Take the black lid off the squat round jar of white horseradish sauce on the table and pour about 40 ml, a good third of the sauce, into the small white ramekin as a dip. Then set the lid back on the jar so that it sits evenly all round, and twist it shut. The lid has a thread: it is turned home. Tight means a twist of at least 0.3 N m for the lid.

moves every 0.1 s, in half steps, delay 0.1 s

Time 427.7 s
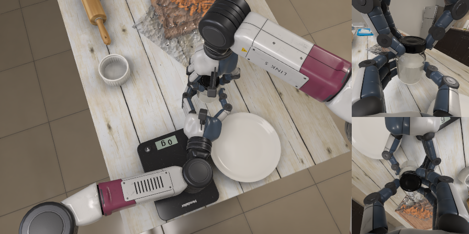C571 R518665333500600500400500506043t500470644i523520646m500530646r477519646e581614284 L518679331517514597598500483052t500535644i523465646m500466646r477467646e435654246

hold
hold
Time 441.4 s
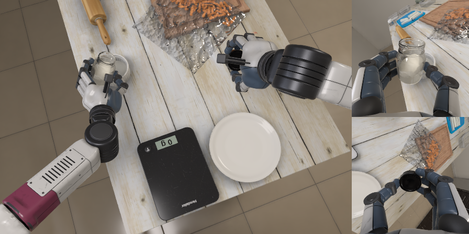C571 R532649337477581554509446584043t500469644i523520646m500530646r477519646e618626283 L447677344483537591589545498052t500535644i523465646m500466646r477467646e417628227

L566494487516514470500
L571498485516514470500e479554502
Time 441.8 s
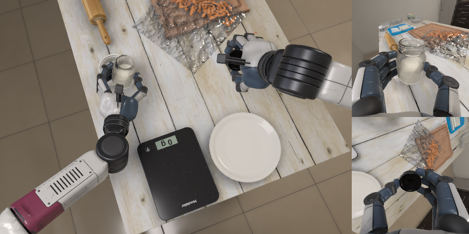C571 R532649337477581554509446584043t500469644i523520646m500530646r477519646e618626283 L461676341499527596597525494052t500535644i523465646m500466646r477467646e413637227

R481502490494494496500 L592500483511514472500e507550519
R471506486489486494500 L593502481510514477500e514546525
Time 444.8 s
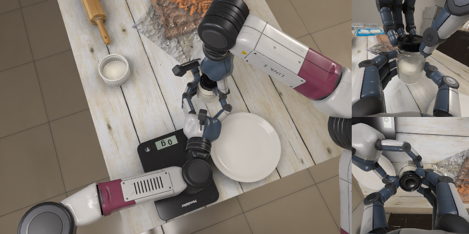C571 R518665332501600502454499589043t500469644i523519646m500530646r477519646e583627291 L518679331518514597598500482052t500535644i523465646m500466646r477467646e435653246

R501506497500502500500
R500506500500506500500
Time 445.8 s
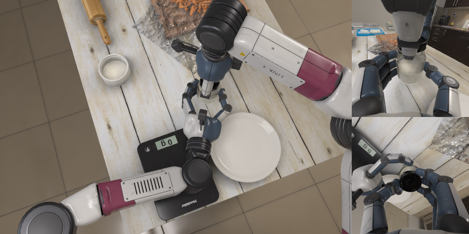C571 R518665332502600502537497593043t500469644i523519646m500530646r477519646e582624290 L518679331518514597598500482052t500535644i523465646m500466646r477467646e435653246

R497506499500606500500
R497504499502606499500
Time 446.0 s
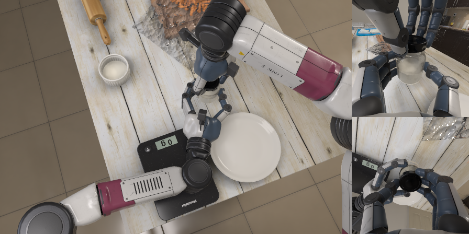C571 R518665332503600502569497572043t500469644i523519646m500530646r477519646e582623289 L518679331518514597598500482052t500535644i523465646m500466646r477467646e435653246

R497504499503606501500
R498504501503606501500
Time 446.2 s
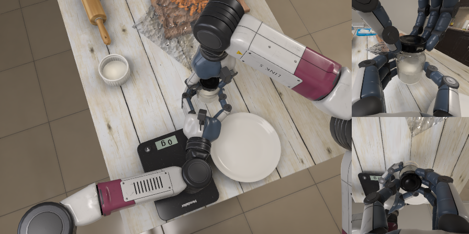C571 R517665332504600502591496540043t500469644i523519646m500530646r477519646e581622289 L517679331518514597598500482052t500535644i523465646m500466646r477467646e435653246

R498504501501606502500
R496506501501606502500
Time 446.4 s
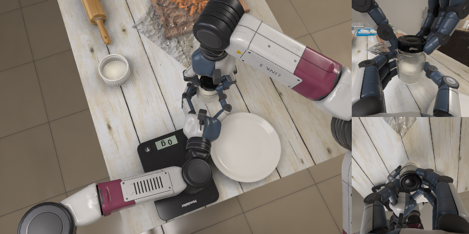C571 R518665332504600501600496503043t500469644i523519646m500530646r477519646e580621288 L518679331518514597598500482052t500535644i523465646m500466646r477467646e435653246

R498504501503606501500
R498504501502606499500
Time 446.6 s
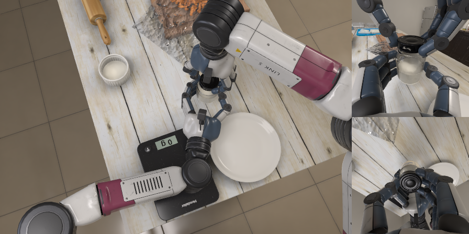C571 R517665333504600500594497465043t500469644i523519646m500530646r477519646e580620288 L517679331518514597598500482052t500535644i523465646m500466646r477466647e435653246

R498504501503606501500
R499504503503606501500
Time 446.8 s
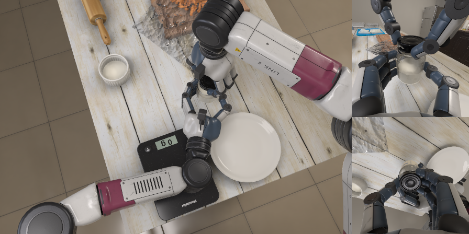C571 R517665333504600499573497432043t500469644i523519646m500530646r477519646e579619287 L517679331518514597598500482052t500535644i523465646m500466646r477467647e435653246

R501504502503606501500
R501504502503606501500
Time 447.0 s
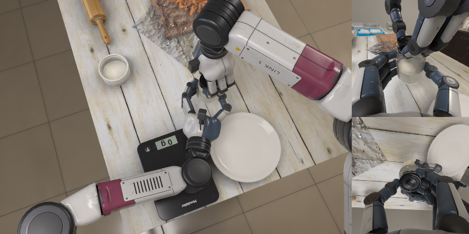C571 R517665333503600499542498409043t500469644i523519646m500530646r477519646e579618286 L517679331518514597598500482052t500535644i523465646m500466646r477467647e435653246

R501504502503606501500
R501504502503606501500
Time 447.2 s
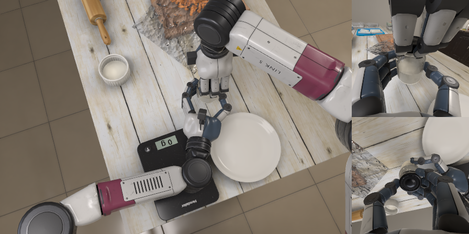C571 R518665333502600499505498400043t500469644i523519646m500530646r477519646e579617286 L518679331518514597598500482052t500535644i523465646m500466646r477467647e435653246

R503504501503604501500
R502504499502596499500
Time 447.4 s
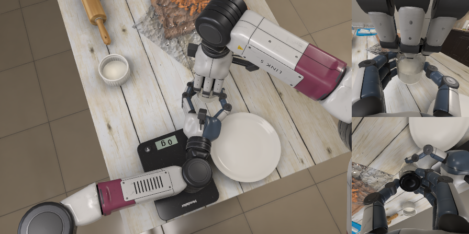C571 R518666333501600498467499406043t500469644i523519646m500530646r477519646e579616285 L518679331518514597598500482052t500535644i523465646m500466646r477467646e435653246

R502502499502586499500
R500504500502572499500
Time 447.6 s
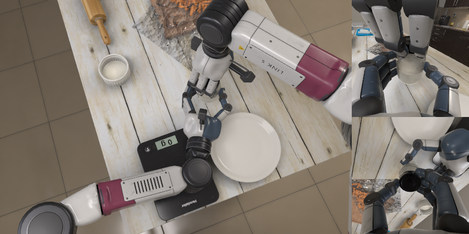C571 R518666333501600499438500422043t500469644i523519646m500530646r477519646e579614284 L518679331518514597598500482052t500535644i523465646m500466646r477467646e435653246

R500504500503560501500
R502502499501548502500
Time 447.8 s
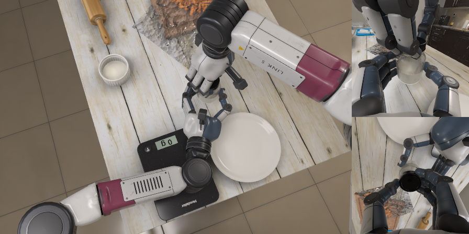C571 R518666333501600499421500439043t500469644i523519646m500530646r477519646e579613283 L518679331518514597598500481052t500535644i523465647m500465647r477466647e435653246

R503502501500538500500
R501502502500530500500
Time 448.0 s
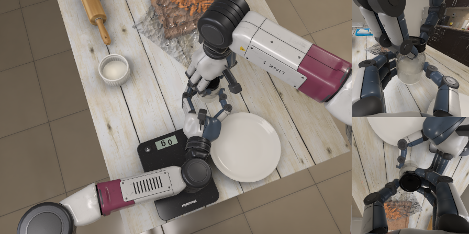C571 R518665333500600499412500452043t500469644i523519646m500530646r477519646e579612283 L518679331519514597598500481052t500534644i523464647m500465647r477466647e435653246

R501504502502524499500
R502502499502518499500
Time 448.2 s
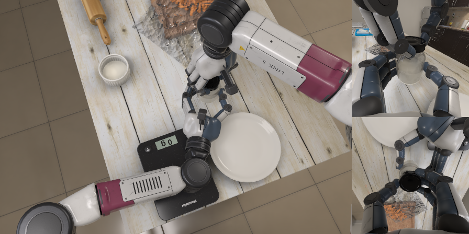C571 R518666333500600499409500460043t500469644i523519646m500530646r477519646e579612283 L518679331519514597598500481051t500534644i523464647m500465647r477466647e435653246

R502502499500514500500t500530490m500479493
hold
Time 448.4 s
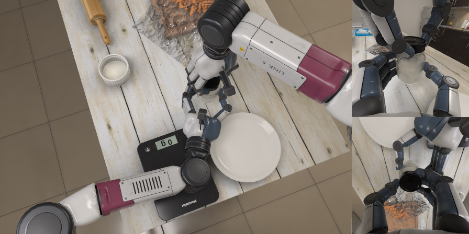C571 R518666333500600500407500463043t500469644i523519646m500530646r477519646e579611282 L518679331519514597598500480051t500534644i523464647m500465647r477466647e435653246

hold
Lt500475493i500515497m500516497r500515497
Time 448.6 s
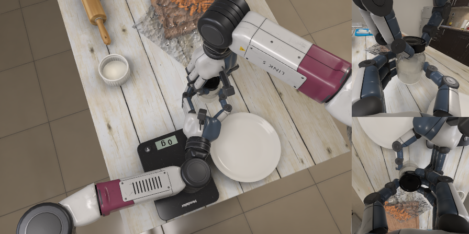C571 R518666333500600499406500465043t500469644i523519646m500530646r477519646e579611282 L518679331519514597598500480051t500534644i523464647m500465647r477466647e435653246

L499498498t500491498i500505499m500505499r500505499
L499498496t500501500i500499500m500499500r500499500
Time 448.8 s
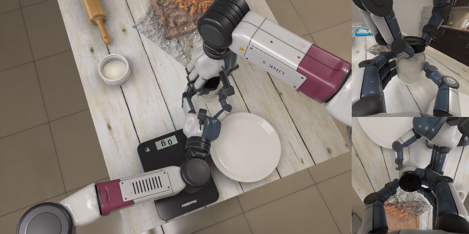C571 R518666333500600499406500465043t500469644i523518646m500530646r477519646e579611282 L518679331519514597598500480052t500534644i523464647m500465647r477466647e435653246

L499498496t500502500i500498500m500498500r500498500
L498498494t500503500i500496500m500497500r500497500
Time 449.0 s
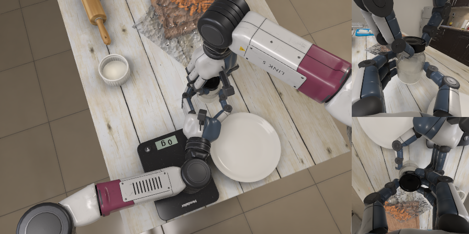C571 R518666333500600499406500466043t500469645i523519646m500529646r477519646e579611282 L518679331519514597598500481055t500536644i523463647m500464647r477465647e435653246

L499500492t500503500i500495500m500495500r500496500
L499502487t500513501i500488500m500488500r500488500
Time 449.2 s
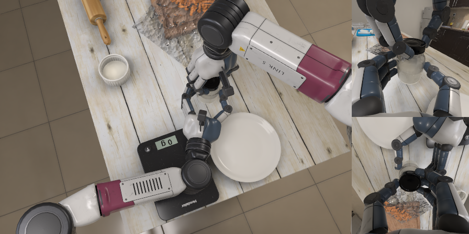C571 R518666333500600499406500466043t500469645i523519646m500529646r477519646e579611282 L517678330518514597598500482058t500538644i523462647m500463647r477463647e435652246

Rt500532489i500485495 L497502482t500524500i500482500m500481500r500481500
L494500468t500525501i500478500m500478500r500477500
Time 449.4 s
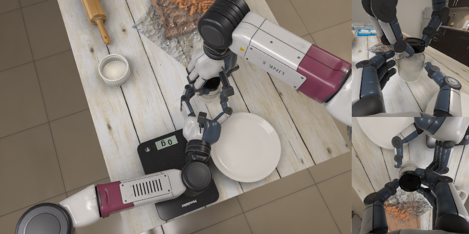C571 R518666333500600499406500467043t500468645i523518646m500529646r477519646e579611282 L517679329518514597598500482069t500543645i523456647m500457647r477457647e434652245

L492498452498500501500t500518500e479502489
L490494442492500501500t500510500i500491499m500491499
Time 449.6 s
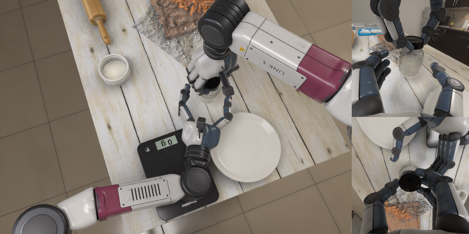C571 R518666333500600499406500467043t500469645i523519646m500529646r477519646e579611282 L517678325518514597598500482098t500558645i523442647m500443647r477443648e433652245

R500498500 L489488438484500502500
R506496504 L490482448476500505500
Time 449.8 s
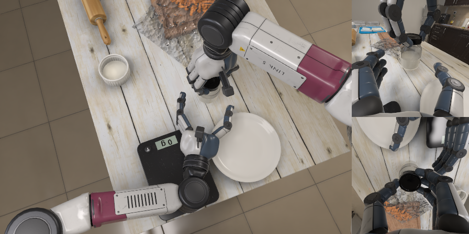C571 R518666333500600499406500467043t500469645i523519646m500529646r477519646e579611282 L515678318518518597598500482108t500563645i523437647m500438647r477438647e430652243

R514496509 L492478458468500506500t500501500
R527496520500502500500 L494476468466500507500
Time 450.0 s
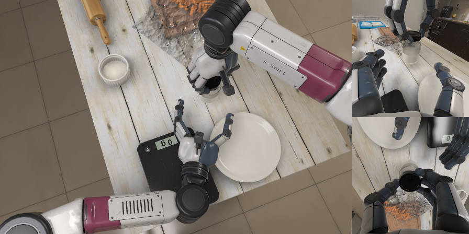C571 R519666333500600499406500467043t500469645i523519646m500529646r477519646e579611283 L514676313517527595598500482109t500564645i523437646m500437647r477438647e428647241

R539498530500504500500 L495472470466500507500
R554502539500508500500 L496468474466500507500
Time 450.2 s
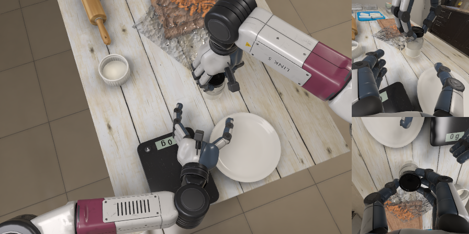C571 R522666336500600499405500468043t500469645i523519646m500529646r477519646e580612283 L514674309517539591598500482110t500565645i523437646m500437646r477438647e427640239

R565510546500510500500 L496462474466500507500
R566524547502512499500 L496454474466500507500
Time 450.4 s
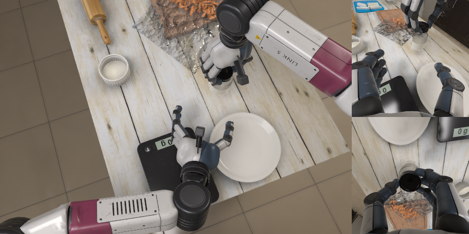C571 R528666340500600499404500471043t500469645i523519646m500529646r477519646e583613284 L513670306516550585598500482110t500565645i523437646m500437646r477438647e428633237

R560538543502514499500 L494448474468500506500
R543546533500512500500 L495448476474500504500
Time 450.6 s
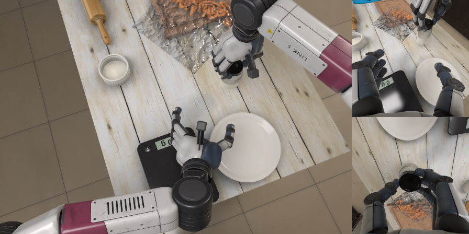C571 R534668344500600499403500474043t500469645i523519646m500529646r477519646e586615285 L513667304514558580598500482110t500565645i523437646m500437646r477438647e428627235

R527548520500508500500 L496452480480500504500
R514544509 L499464486486500503500
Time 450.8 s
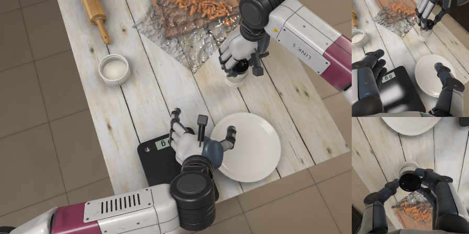C571 R539675349500600499402500479043t500469645i523519646m500529646r477519646e588618286 L512660301513567573598500482110t500565645i523437646m500437646r477438647e429622233

R508534505 L499476492492500501500
R503524503 L501488497
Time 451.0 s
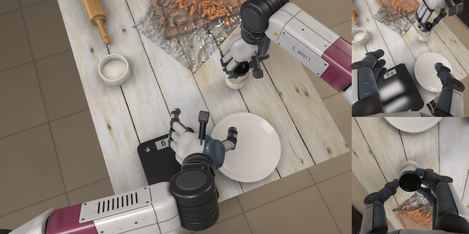C571 R541679349500600499402500480043t500469645i523519646m500529646r477519646e590620287 L512657299513570570598500482110t500565645i523437646m500437646r477438647e430619232

R500516500 L500496500
R499508498
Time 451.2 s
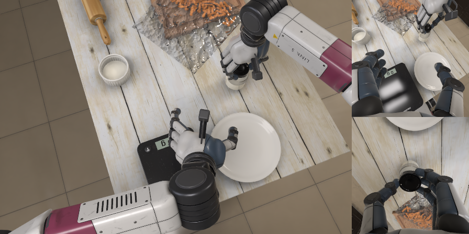C571 R541682350500600499402500480043t500469645i523519646m500529646r477519646e590621288 L512656299513571569598500482110t500565645i523437646m500437646r477438647e430618231

R500504500
R500500500
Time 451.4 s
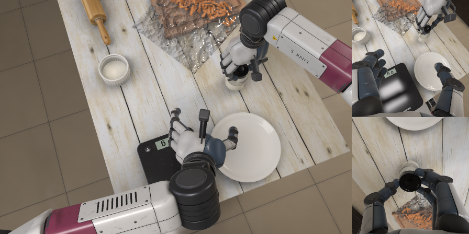C571 R541683350500600499402500480043t500469645i523519646m500529646r477519646e591621288 L512656299513571569598500482110t500565645i523437646m500437646r477438647e430618231

hold
hold
